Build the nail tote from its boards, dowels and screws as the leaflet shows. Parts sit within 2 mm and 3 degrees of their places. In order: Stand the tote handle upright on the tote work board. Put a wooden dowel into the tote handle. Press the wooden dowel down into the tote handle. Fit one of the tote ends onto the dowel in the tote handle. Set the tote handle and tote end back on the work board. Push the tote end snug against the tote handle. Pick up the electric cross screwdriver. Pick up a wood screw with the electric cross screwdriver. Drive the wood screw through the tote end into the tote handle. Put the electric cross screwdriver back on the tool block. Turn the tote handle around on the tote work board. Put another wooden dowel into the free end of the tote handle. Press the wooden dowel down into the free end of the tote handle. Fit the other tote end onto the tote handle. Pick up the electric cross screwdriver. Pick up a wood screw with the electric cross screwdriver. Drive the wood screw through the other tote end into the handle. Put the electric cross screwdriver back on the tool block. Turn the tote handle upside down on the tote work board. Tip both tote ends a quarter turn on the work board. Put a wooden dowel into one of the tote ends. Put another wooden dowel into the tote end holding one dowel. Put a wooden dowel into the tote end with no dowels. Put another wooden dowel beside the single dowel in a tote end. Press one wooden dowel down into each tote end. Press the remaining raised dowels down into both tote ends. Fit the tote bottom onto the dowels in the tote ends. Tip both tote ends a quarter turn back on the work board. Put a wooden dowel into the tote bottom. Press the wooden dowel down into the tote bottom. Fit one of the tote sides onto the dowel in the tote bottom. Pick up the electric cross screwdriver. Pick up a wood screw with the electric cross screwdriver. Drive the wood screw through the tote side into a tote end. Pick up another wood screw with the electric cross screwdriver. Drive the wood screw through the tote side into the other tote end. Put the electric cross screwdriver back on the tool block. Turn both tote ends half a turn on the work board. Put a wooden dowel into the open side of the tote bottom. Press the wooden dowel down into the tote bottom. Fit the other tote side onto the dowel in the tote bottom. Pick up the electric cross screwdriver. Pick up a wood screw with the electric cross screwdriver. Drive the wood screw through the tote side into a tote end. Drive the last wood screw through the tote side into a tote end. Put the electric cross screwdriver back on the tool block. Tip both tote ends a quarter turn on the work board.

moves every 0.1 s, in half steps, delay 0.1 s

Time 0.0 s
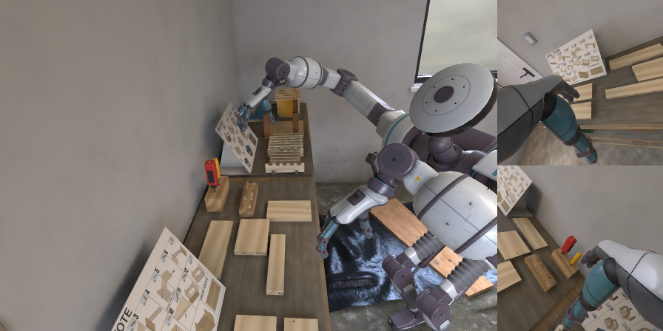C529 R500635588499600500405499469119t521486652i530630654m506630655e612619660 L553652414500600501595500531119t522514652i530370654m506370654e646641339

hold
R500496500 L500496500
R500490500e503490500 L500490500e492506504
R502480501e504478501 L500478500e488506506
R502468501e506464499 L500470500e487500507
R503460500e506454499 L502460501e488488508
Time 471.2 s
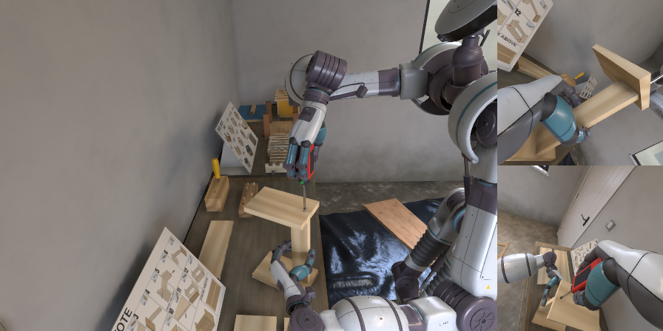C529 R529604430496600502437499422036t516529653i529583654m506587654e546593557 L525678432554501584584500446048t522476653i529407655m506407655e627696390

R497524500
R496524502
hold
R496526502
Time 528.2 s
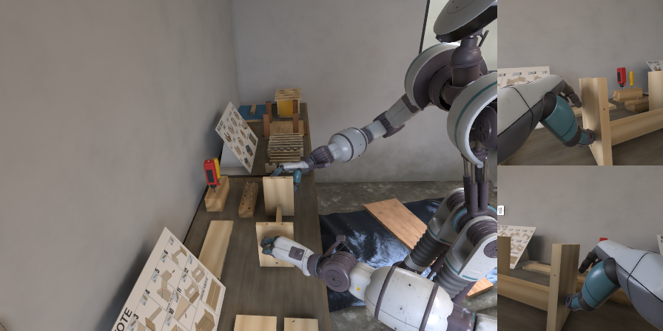C529 R516691534448569450417445509041t536515653i525599655m508554593e661664623 L505692445462569562583555490042t532486654i526402655m509446593e640667341

Rt491500501 Lt491498500
Rt485500500 Lt489497500
Rt486500500 Lt490496500
Rt491500500
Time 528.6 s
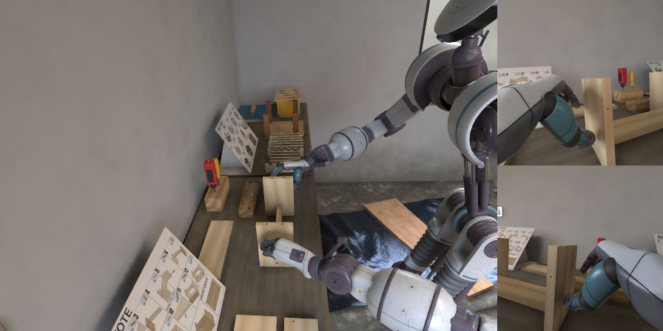C529 R516690536448569449417445510041t531516654i521600654m508554593e662663624 L506691443462569562583555490043t526487654i522400655m509446593e640665340

hold
hold
R500502500
hold
hold
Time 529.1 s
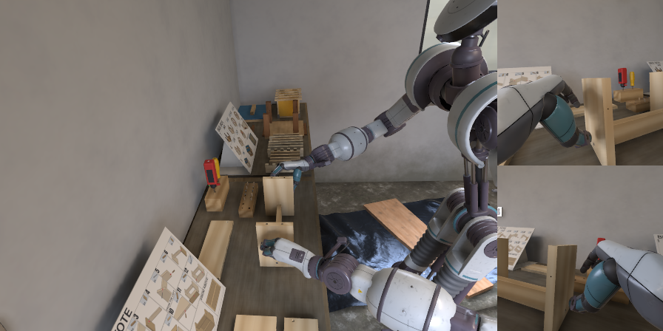C529 R516690536448569449417445510041t522516653i521600654m508554593e662663624 L505691443462569562583555490041t522484654i522400655m509446593e640665340

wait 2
Rt500497500i500504501
Rt499488501i499514501
Rt499478500i500520500
Rt500475499i501524498
Rt501481497i501516497
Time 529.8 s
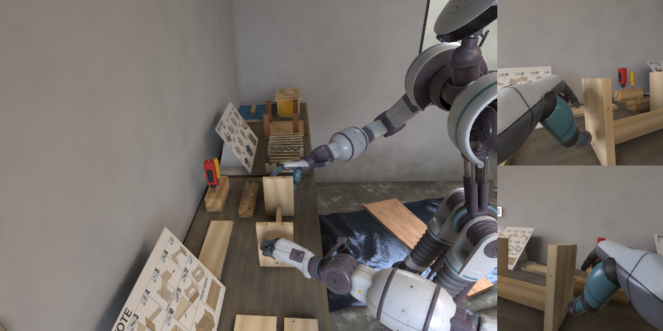C529 R516690536448569449417445510059t521505654i521613656m508554593e662663624 L505691443462569562583555490041t522484654i522400655m509446593e640665340

hold
Rt500496499
hold
hold
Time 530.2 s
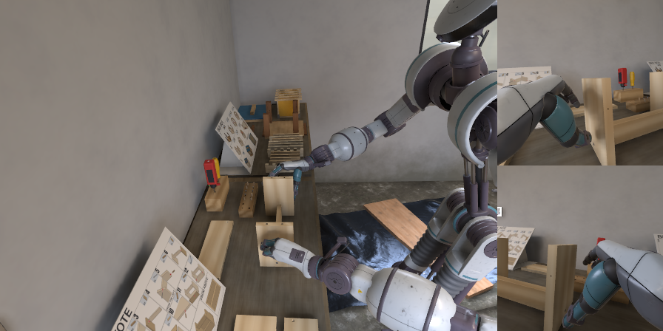C529 R516690536448569449417445510085t522486652i522629653m508554593e662663624 L505691443462569562583555490041t522484654i522400655m509446593e640665340

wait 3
Le503506505
Le510516516
Le516526525
Le519532531
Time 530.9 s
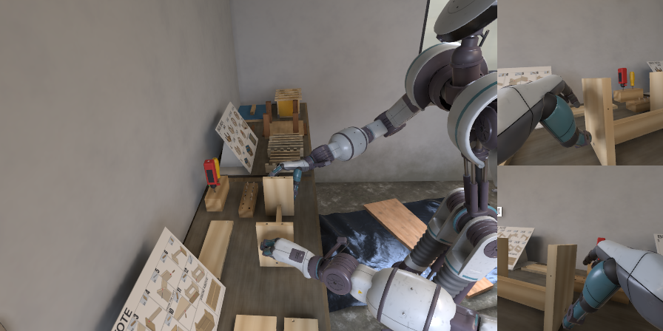C529 R516690536448569449417445510085t522486652i522629653m508554593e662663624 L505691443462569562583555490041t522484654i522400655m509446593e641667341

L500502500e521536535
Le520538539
L497496500e522542546
Le524544553
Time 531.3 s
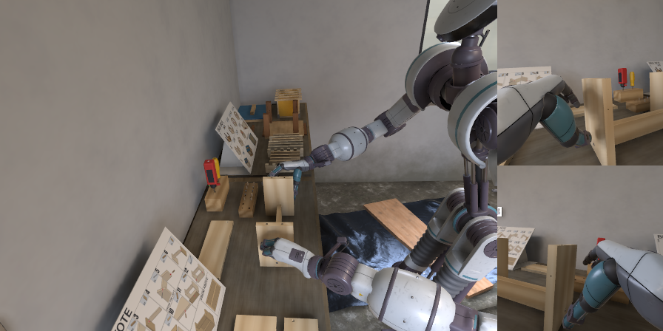C529 R516690536448569449417445510085t522486652i522629653m508554593e663663623 L505691443462569562583555490041t522484654i522400655m509446593e645673348

Le525548558
Le526550567
Le525554577
L497496500e524554586
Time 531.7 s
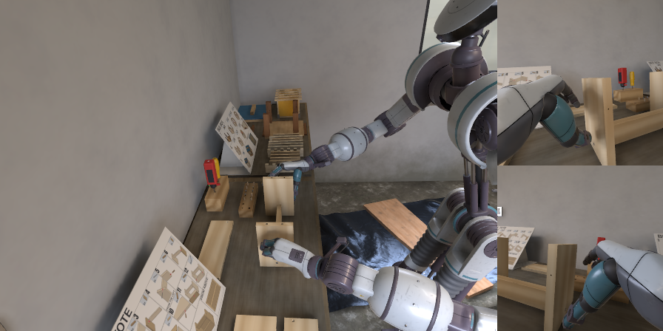C529 R516690536448569449417445510085t522486652i522629653m508554593e663663624 L505692443462569562583555490041t522484654i522400655m509446593e650682359

Le520552593
L498498499499500502500e518552599
L500498500e513542590
Le506526556
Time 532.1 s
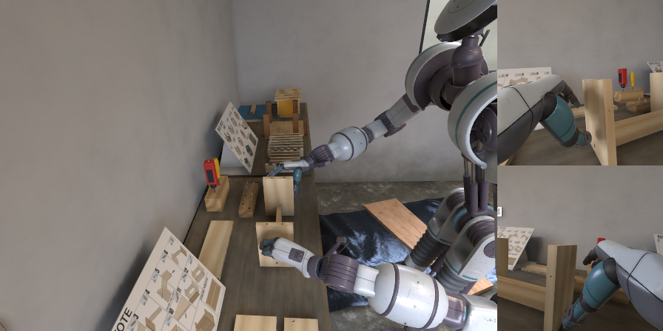C529 R516690536448569449417445510085t522486652i522629653m508554593e662663623 L505691443462569562583555490041t522484654i522400655m509446593e654693376

hold
hold
hold
hold
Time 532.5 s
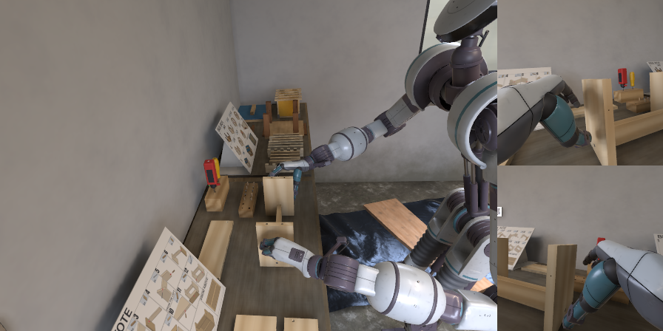C529 R516690536448569449417445510085t522486652i522629653m508554593e662663624 L505691443462569562583555490041t522484654i522400655m509446593e655696384

hold
hold
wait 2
R499492507 L498500490
R500484516 L498498480498500499500
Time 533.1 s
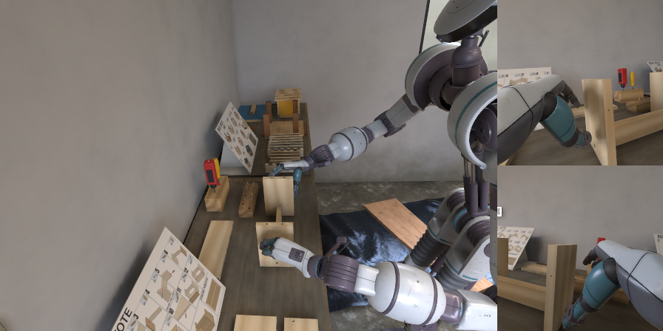C529 R516690536448569449417445510085t522486652i522629653m508554593e662664624 L505691443462569562583555490041t522484654i522400655m509446593e655696383

R498468522503498500500 L501486467495502496500
R495460522504496498500t500507501i500491502 L504470460489504494500
R486448517508494496500t500510501i500488502 L509446456481506492500
R480446509511490496500t500513501i500486501 L514428460473508489500
